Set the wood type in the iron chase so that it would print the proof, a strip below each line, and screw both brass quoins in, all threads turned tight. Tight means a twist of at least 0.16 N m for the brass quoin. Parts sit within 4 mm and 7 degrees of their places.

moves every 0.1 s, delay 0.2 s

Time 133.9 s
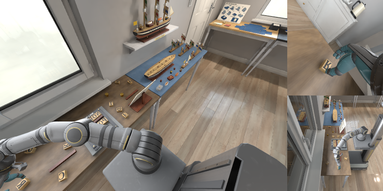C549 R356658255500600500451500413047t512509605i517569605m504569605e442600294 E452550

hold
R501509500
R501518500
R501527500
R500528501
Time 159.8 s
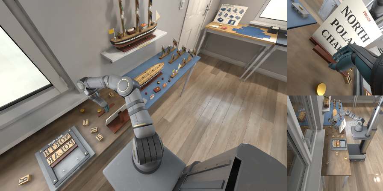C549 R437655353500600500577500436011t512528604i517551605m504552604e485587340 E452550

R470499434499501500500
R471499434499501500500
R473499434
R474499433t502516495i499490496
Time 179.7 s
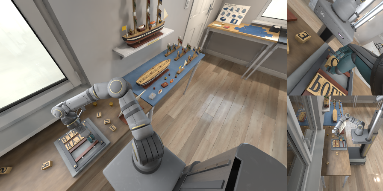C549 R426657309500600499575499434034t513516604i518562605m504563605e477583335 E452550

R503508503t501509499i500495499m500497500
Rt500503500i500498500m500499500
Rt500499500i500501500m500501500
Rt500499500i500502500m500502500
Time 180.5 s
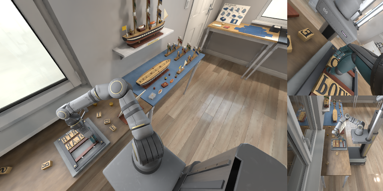C549 R427661310499600499574500433037t512514604i517564605m504564605e477586336 E452550

Rm500503500
Rt501498500
Ri501503501m500502500
hold
Rt500498500
Rt499500500m500499500
hold
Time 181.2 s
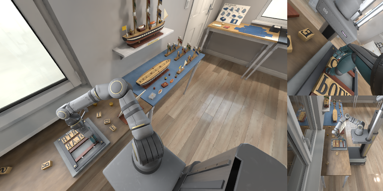C549 R427661310500600499574500433043t513511604i518566606m504568605e477586336 E452550

R501496501t500501500i500503500m500498500
R501487501501499500500
R501481503501501500500t500495500i500509500m500505500
R501481508501504500500t500489500i500511499m500511500
R504487520500510500500t500484500i500514499m500516500
R507493534500518500500t500482499i500514499m500518500
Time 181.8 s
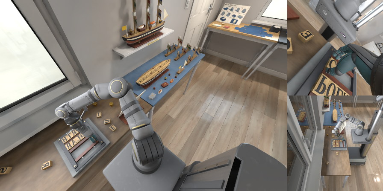C549 R427658310500600500574500433045t513511604i518570606m504567605e478584336 E452550

R509496547500525500500
R511499559500532500500i500505499
R511499566500537500500
R511500569500539500500
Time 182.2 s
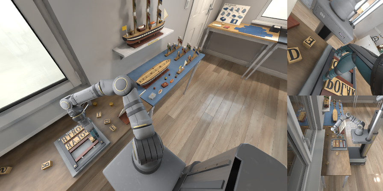C549 R428655319500600500562501422081t512491604i518588605m504587605e484582338 E452550

R510500570500541500500
R509500570500542500500e523513510
R508499570500544500500
R507500570500545500500
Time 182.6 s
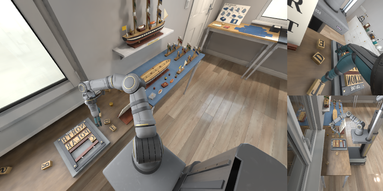C549 R432655341500600500523500403081t512490603i518589604m504589605e493584341 E452550

R505499570500546500500
R503500571501548500500
R501500571501550500500
R500500571501552500500
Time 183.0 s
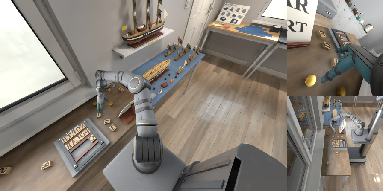C549 R434655364500600499473500404081t512490603i518589604m504589605e498589344 E452550

R497501570501554501500
R494503570501557501500
R491506567501556501500
R489508561501554500500
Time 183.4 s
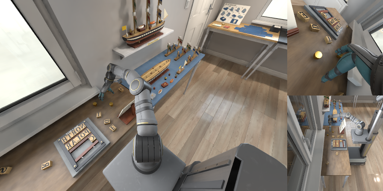C549 R434655387500600500424500435081t512490603i518589604m504589605e498594346 E452550

R489508549501545500500
R491507535501534500500
R494504521501521501500
R495502510
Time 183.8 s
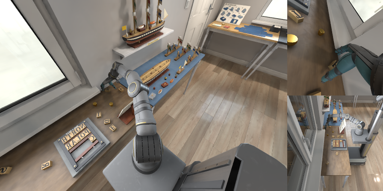C549 R431657408500600500400500491081t512490603i518589604m504589605e495598346 E452550

hold
hold
hold
R500500500500500500500
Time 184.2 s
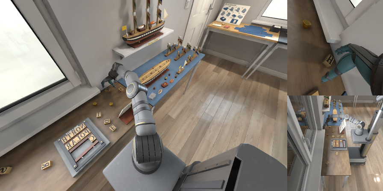C549 R430659413500600500400500509081t512490603i518589604m504589605e494599346 E452550

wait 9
R500501499500501500500
R500503498500502499500
hold
R500503499
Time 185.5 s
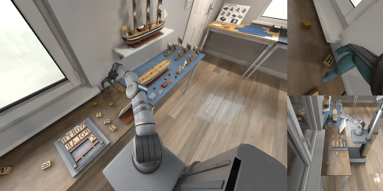C549 R430659413500600500400500509081t512490603i518589604m504589605e494599346 E452550

R500507500
R500514500
R500520500
R500522500
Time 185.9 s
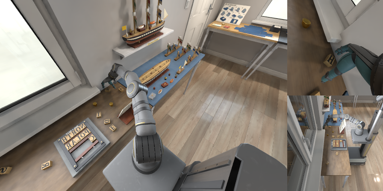C549 R430660413501600500401500511081t512490603i518589604m504589605e494599346 E452550

R500517500
Rt500507501i500493501m500497500
Rt500512501i500488501m500491500
Rt500515501i500485501m500487500
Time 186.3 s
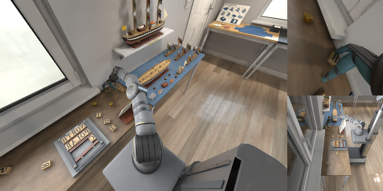C549 R430667413501600500401501511081t512490603i518589604m504589605e493602346 E452550

Rt500513500i500487500m500488500
Rt500512500i500488500m500488500
Rt500513500i500488500m500488500
Rt500507500i500495500m500488500
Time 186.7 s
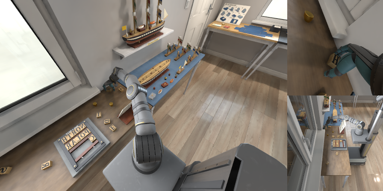C549 R430667413501600500401501511058t513504605i518573605m504577605e493603346 E452550

Rt500504500i500495500m500495500
Rt500503500m500495500
Rt500506499i500495499m500499499
Rt501520495i499488497m500495498
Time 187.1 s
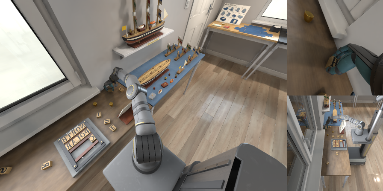C549 R430667413501600500401501511037t513514605i518564605m504565605e493603346 E452550

Rt503531489i499481494m500491497
Rt503527491i499483495
Rt503525492i500482495m500490498
Rt502522494i500484496m500491498
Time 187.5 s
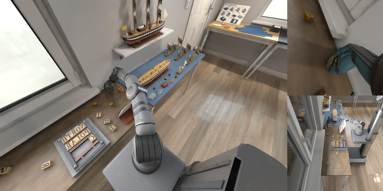C549 R430667413501600500401501511033t512517604i517562605m504564604e493603346 E452550

Rt501519496i500486497m500492499
Rt501515497i500488498m500494499
Rt500512498i500491499m500495500
Rt500510498i500493499m500497499
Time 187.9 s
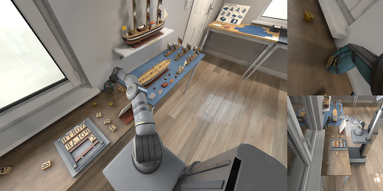C549 R430667413501600500401501511033t513517604i518562605m504564605e493603346 E452550

Rt500508499i499495499m500498499
Rt500507499i499496499
hold
Rt501511498i500494499m500497500
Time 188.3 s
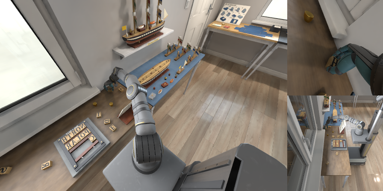C549 R430667413501600500401501511034t513516604i518561605m503564605e493603346 E452550

Rt501513498i500492499m500496500
Rt501514497i500491498
Rm500495499
Rt501512498m500496499
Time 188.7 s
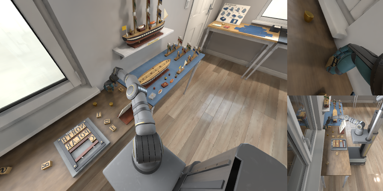C549 R430667413501600500401501511034t513516604i518562605m503564605e493603346 E452550

Ri500492499
Rt500511498
Ri500493499
Rt500510498
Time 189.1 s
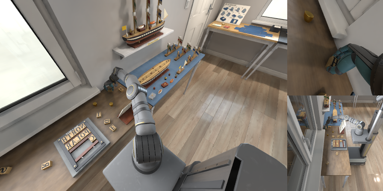C549 R430667413501600500401501511034t513516604i518561605m503563605e493603346 E452550

Rm500497499
R500498500t500509499i500494499
R500491500
R500482499t501510498
R501471493500495500500
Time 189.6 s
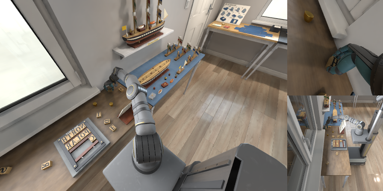C549 R430667413501600500401501511034t512516604i518561606m503564605e493603346 E452550

R501465486500489500500
R503467472500476500500
R503474457499465500500t501512498i499492498m500496499e513485499
R504485443499454500500
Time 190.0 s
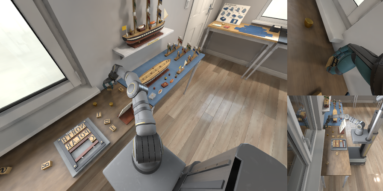C549 R430660411501600500400501507034t512516604i518561606m503564605e495598346 E452550

R503492433499448500500t501513498
R502497427499445500500
R500499425499444500500t501514497i500491498m500495499
R498499424499445500500
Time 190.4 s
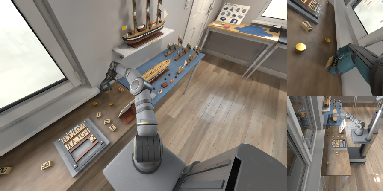C549 R431653395500600501407501462034t512516604i517561605m503563605e499593345 E452550

R496500424499447500500t501513498m500496499
R495500424499449500500
R494500425499451500500
R493500425499452500500
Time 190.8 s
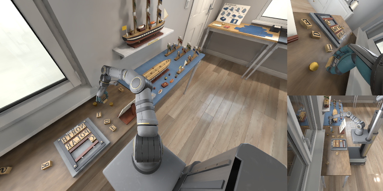C549 R430653371500600501446501416034t512516604i517561605m503563605e499588344 E452550

R491500425499453499500t501512498i500492499
R490500425499455499500i500493499e475495492
R489500426500456499500t501511498
R489500427500457500500
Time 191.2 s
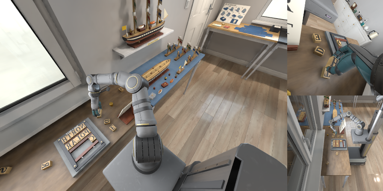C549 R428653346500600500499500400034t512516604i518561605m503563605e494584342 E452550

R488499428500459500500t500510498m500497499
R488499433499463500500
R489499440499467500500
R492500455499475500500t501511498
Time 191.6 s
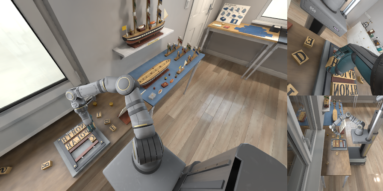C549 R424653322500600501547501412034t512516604i518561605m503563605e484583338 E452550

R495500469499483500500t501512498i500492498m501496499
R497500483t501513498
hold
R500499498500499500500m500496499
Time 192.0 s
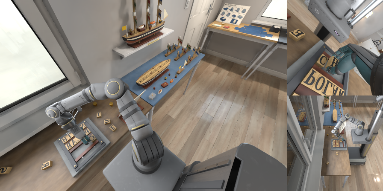C549 R421653305500600500573500431034t512516604i518561605m503563605e474583333 E452550

hold
hold
hold
hold
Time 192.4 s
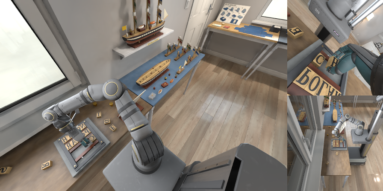C549 R421653303500600500575500433034t512516604i518561605m504563605e472583332 E452550

R501510503499506500500
R503520506498510500500
R504525507498510501500
R504521506
R503513504
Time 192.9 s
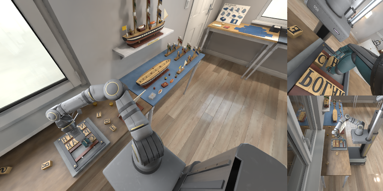C549 R422657304501600499570499429034t512516604i518561605m504563605e473584333 E452550

R503507503500500500500t501509498i499494499m500497499
R502503502t500503500i500498500m500499500
Rt500499500i500501500m500501500
hold
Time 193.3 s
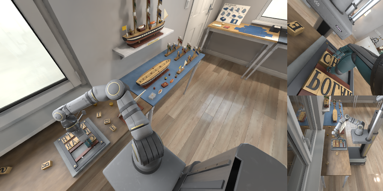C549 R422661305500600498568499427034t512516604i518561605m504563605e474587335 E452550

Rt501498500i500502500m500502500
Rt501497500i500502500m500502500
Rt501496500i500502500m500503500
Rt501496500i500502500m500501500
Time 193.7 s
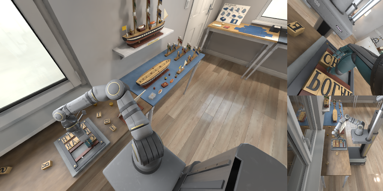C549 R422661305500600498568499427037t511515604i518563605m504566605e474586335 E452550

Ri501503500
Rt501496501m500499500
hold
hold
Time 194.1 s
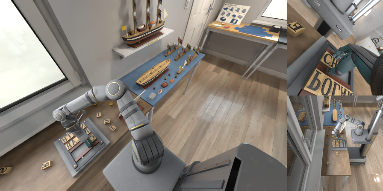C549 R422661305500600498568499427040t512513604i518564605m504567605e474586335 E452550

Ri499500500
hold
Rt501496500i500499500
R500498502i500499500
R500493501501500499500
R500485501
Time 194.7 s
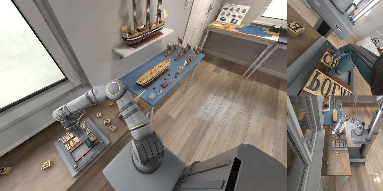C549 R422661305500600498568499427042t512512605i518566605m504566605e474586335 E452550

R500478500t500501500i500501500
R500478500t500502500e505493499
Rt500503500
hold
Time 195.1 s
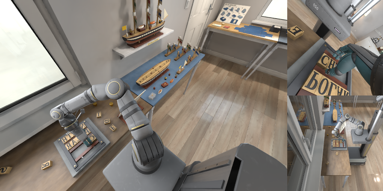C549 R423656305500600499568499427044t513509605i518566605m504566605e475584334 E452550

hold
hold
B499499500
B494492500
R501499501 B484481500
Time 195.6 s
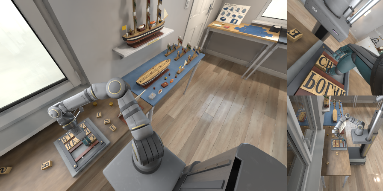C549 R423654305500600499568499427042t513512605i518566605m504566605e476583334 E452550

B475471500
B471467500
B475471500
B485483500
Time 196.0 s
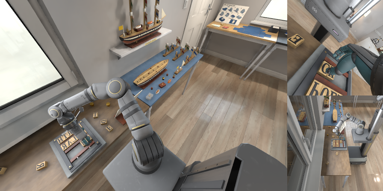C549 R423654305501600499568499427042t513512605i518566605m504566605e476583334 E452550

hold
hold
hold
hold
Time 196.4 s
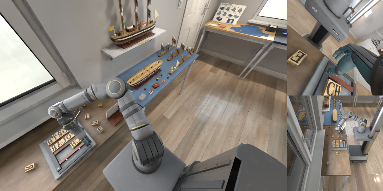C549 R422654305500600499568499427042t513512605i518566605m504566605e475583334 E452550

R501499502500501500500i500501500m500501500
R501500507500505500500t500498500i500503500m500503500
R502501515500512501500
R504502531501525501500
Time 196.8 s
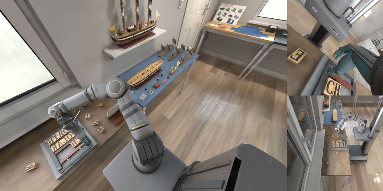C549 R423654305500600499568499427042t513512605i518567605m504566605e476583334 E452550

R506501547500538500500
R507500563500551500500
R508499573500559500500
R509500578500564500500
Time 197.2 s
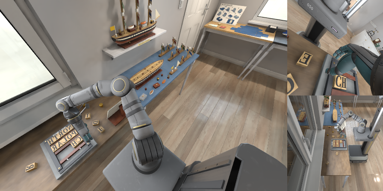C549 R423654313500600500549500413046t513510605i518569605m504569605e482582337 E452550

R509500581500566500500
R510500581500566500500
R510500582500566500500
R510499581500566500500
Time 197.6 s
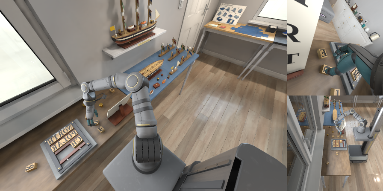C549 R426654338500600500482500402047t513510605i518569605m504569605e497581341 E452550

R509499581500566500500e524494497
R509500581501566500500
R509500581501566500500
R509501581501566500500
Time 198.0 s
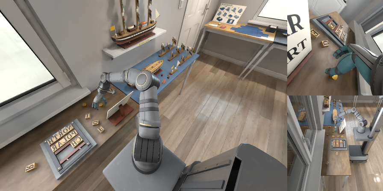C549 R429654364500600499419500441047t513510605i518569605m504569605e507579341 E452550

R508503580501565500500
R507506574501561500500
R506509566501554500500
R504508550502541500500
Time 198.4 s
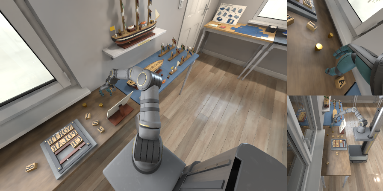C549 R432655391501600499401501513047t513510605i518569605m504569605e507576339 E452550

R502506534502528500500
R500503518502516500500
hold
hold
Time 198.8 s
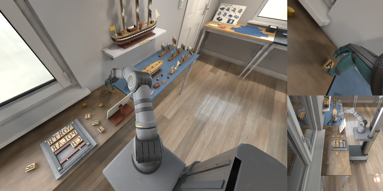C549 R434658410500600499421500561047t513510605i518569605m504569605e497577338 E452550

hold
hold
hold
hold
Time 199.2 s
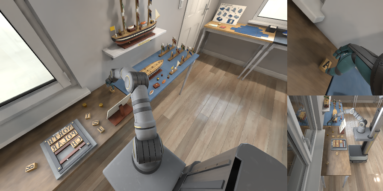C549 R434658412500600500425500567047t513510605i518569605m504569605e495577338 E452550

hold
hold
hold
R500501499
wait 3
R499508500
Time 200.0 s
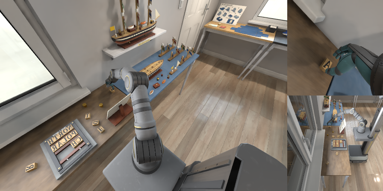C549 R434658412500600500425500566047t513510605i518569605m504569605e495577338 E452550

R499517500
R499524499
R499524499
R499517499
R499509500t500503500i500497500m500497500
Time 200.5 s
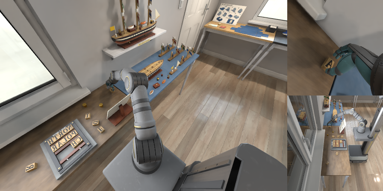C549 R434663412500600500425500566047t513510605i518569605m504569605e494579339 E452550

Rt500505500i500495500m500495500
Rt500505500i500495500
Rt500505500i500495500m500495500
Rt500501500i500499500m499500500
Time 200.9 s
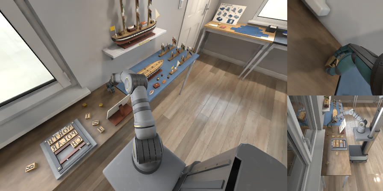C549 R434667411500600500425500566044t513511605i518568605m504568605e494581340 E452550

Rt500510498i499494499m500497499
Rt501522494i499487497m500493498
Rt502528491i499481495m500490497
Rt502524493i500483496m500491498
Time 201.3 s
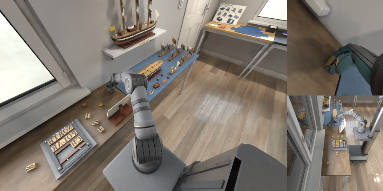C549 R434667411500600500425500566036t513515605i518563605m503564605e494581340 E452550

Rt502522494m500490498
Rt502519495i500486497m500492498
Rt502516496i499488498m500494499
R500498500t501513497i499491498m500495499
